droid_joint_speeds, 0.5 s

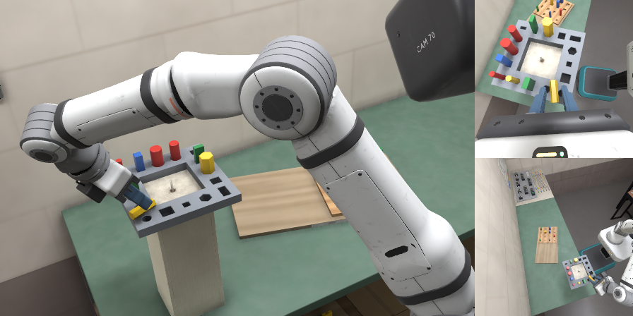R joints -39 29 84 -28 84 -57, 536 252 1140, 11 -51 -85, -97 -23 1, 30. Torso joints 536. Camera -229 483 1738, 72 -41 -56, -54 -84 -7

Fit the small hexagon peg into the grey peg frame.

[-0.19, 0.26, -0.12, -0.48, 0.42, 0.21, 0.73, 0.000]
